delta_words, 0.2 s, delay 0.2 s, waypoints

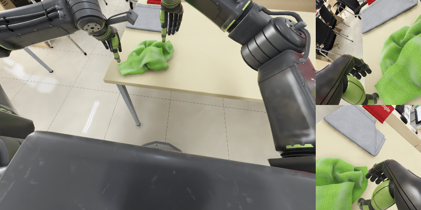R 31 317 486, -4 98 -17, 22 18 96, 50, tips 15 14 124, 21 79 125, 4 79 125, -13 79 122, -28 82 109. L -164 356 417, 1 100 -5, 15 -5 -99, 49, tips 15 -15 124, 21 -78 126, 4 -79 125, -13 -79 121, -28 -81 109. Base. Head 9 63. Camera 425, 0 89 45, 100 0 0

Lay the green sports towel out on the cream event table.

R right 0 open 1t500500500i500499500m500499500r500499500l500500500 L left 2 down 42 away 1 tipnear 1 ccw 4 close 2t500500500i500500500m500502500r500501500l500500500 B500499500
